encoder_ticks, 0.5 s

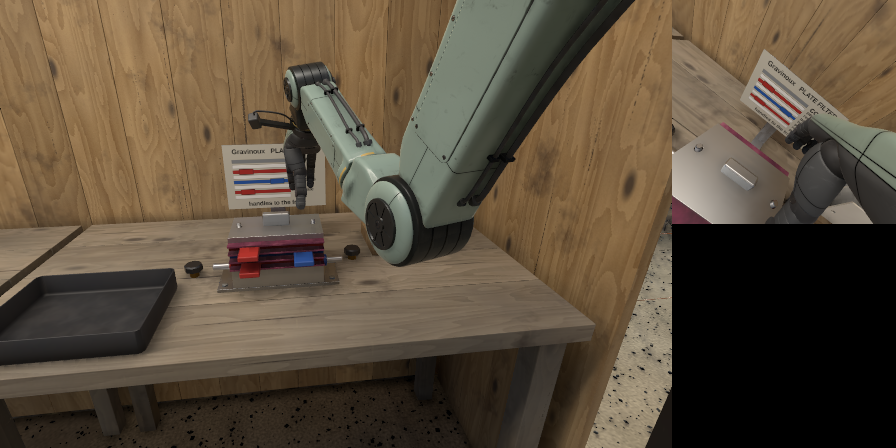R joints 44 20 99 -10 -83 14, 514 -438 1016, 0 -1 -100, 50 -87 1, 115, tips 19 -23 142, 27 129 147, 5 129 148, -16 129 144. Torso joints 763. Base. Camera 158 280 1261, 32 -87 -37, -94 -35 0
2545,2279,3178,1934,1098,2210,115,19,-23,142,27,129,147,5,129,148,-16,129,144,763,0,0,2048

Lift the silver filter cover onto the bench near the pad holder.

2462,2280,3165,1875,1087,2307,99,19,-8,149,28,108,150,5,107,150,-16,108,145,763,0,0,2048
